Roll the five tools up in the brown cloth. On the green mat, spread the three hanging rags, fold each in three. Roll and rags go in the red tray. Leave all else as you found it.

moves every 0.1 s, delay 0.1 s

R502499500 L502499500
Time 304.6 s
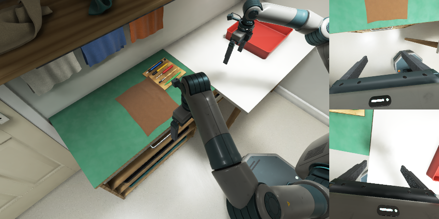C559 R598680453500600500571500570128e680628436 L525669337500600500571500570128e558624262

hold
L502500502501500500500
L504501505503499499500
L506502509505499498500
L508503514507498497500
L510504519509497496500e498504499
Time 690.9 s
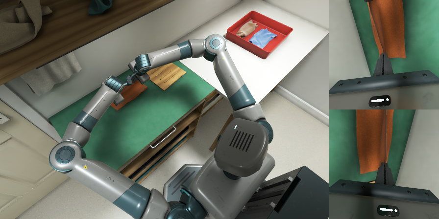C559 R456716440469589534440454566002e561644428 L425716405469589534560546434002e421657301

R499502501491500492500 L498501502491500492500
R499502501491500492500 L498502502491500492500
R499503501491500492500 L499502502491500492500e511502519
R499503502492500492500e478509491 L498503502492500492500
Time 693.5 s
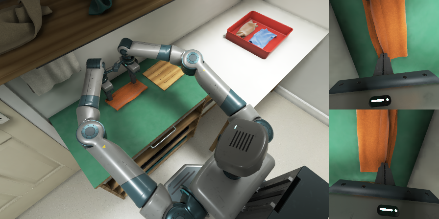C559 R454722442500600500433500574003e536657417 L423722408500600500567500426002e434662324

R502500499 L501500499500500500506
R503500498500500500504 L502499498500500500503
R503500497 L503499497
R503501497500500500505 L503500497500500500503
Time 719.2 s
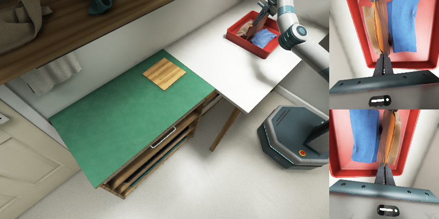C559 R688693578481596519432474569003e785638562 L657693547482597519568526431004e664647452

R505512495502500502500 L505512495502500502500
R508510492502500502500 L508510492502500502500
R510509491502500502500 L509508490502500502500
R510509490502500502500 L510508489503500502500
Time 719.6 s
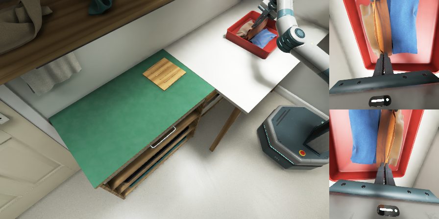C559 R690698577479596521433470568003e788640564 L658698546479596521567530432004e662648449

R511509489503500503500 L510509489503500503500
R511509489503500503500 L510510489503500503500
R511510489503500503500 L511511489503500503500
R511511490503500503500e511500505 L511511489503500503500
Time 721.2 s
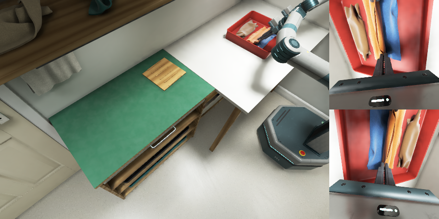C559 R703713563467588533438453563003e803641572 L672713532467588534562547437004e653653435

R507506493 L506506493501500501500
R507506493501500500500 L506506493
R507506493501500501500 L506506493501500501500
R507506494 L507506493
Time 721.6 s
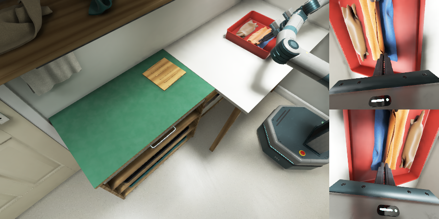C559 R705715561466588534439452563003e804642572 L673715530466587535561548438004e652654435

R507505494501500501500 L507505493501500501500
R506504494 L506504494
R505503495 L504503495
R503502497501500500500 L503502496
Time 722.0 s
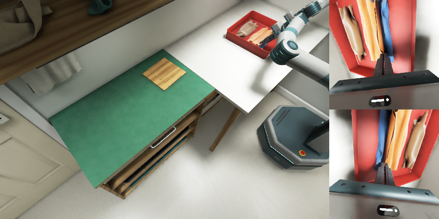C559 R707717559465587535439450562003e805643573 L676717528465587535561550438004e652655434

hold
hold
hold
R501499498 L501499499500500501500
R502499498 L501500498
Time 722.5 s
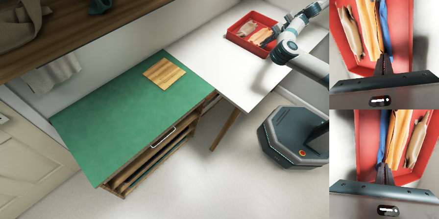C559 R707718559465587536439450562003e805643573 L676718528465587535561550438004e652655434

R503499497 L502500497
R503499496500499500517 L503500496500500500517
R504499495497499497500e499498499 L504500495498500497500
R504499495494500494500e497497498 L505499495495500494500
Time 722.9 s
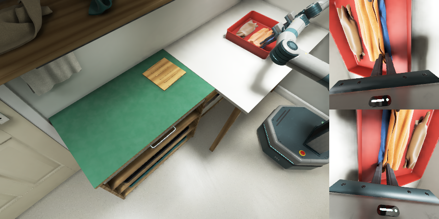C559 R708718558465587535439450561020e805643573 L677718527465587535561550438021e652655434

R505499494491500492500 L506499494492500492500
R508500492490500491500 L508499492490500491500
R510500490489500490500 L510499491489500490500
R510498490490500489505 L510498490489500489505
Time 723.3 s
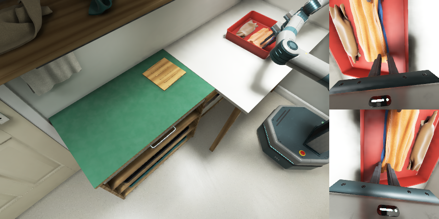C559 R710718556473593526435463566020e805642572 L679718525473593527565538434021e652655434

R507492492492500491500 L507493493492500492500
R503486495495500495505 L504487496495500495503
R501482499 L501481499
R499479502499500500503 L500479501499500499504
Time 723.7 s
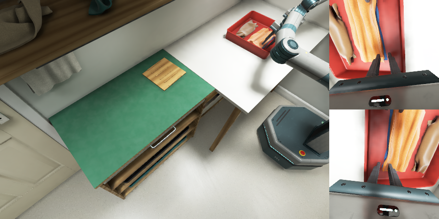C559 R712715554482597518432475569029e803642572 L681716523482597518568525431029e653654436

R497478504501500501500 L496478504501500501500
R493477507502500502503e499489495 L493477506502500502503
R491476508504500503500 L491476508504500504500
R490475509505500504503 L490475510505499505503e505486500
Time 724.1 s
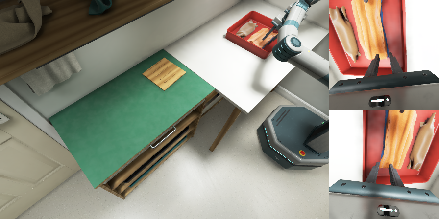C559 R710708556481596518432474568035e804639571 L679708524481596519568527431036e654651436

R490475510505500505500 L490475510505500505500
R490475511505500506500 L490475511505500505500
R491478510505500505500 L492478509505500505500
R493483507504500504500 L493483507
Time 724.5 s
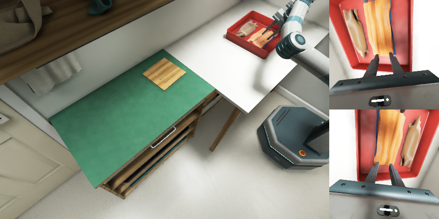C559 R707700559476594524434466567038e804635569 L675700528476594524566534433039e655646435

L496489504502500502500
R498494501 L498495501501500501500
R500498500 L500498500
hold
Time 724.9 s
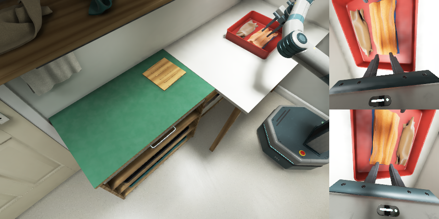C559 R705697561473593526435462566038e804634568 L674697530473593526565538434039e656644435

R501499499
hold
R500497501502500501503 L500497501502500502503
R498493503504500504500 L498494503504500504500
R495488506508501507500 L495488506508500507500
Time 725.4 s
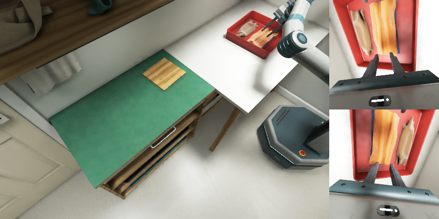C559 R705696561473592527435461565041e804633568 L674696530472592528565539435042e656644435

R493483509511501511500 L492482509511501511500
R491479511514501513504e509491498 L490478511514501514504
R491476513515501515500e510491498 L489476513515501515500
R490475513516501515500e508492498 L489475513516501515500
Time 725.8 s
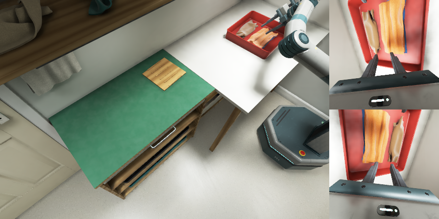C559 R702691564462584539442445560045e807631568 L671691533461583539558555440046e656642433

R490476513516501515500e506495499 L488476513516501515500
R489478513516501515505 L488477513516501515504
R489480513516501515500 L488479513516501515500
R489483512516500515500 L488482513516501515500
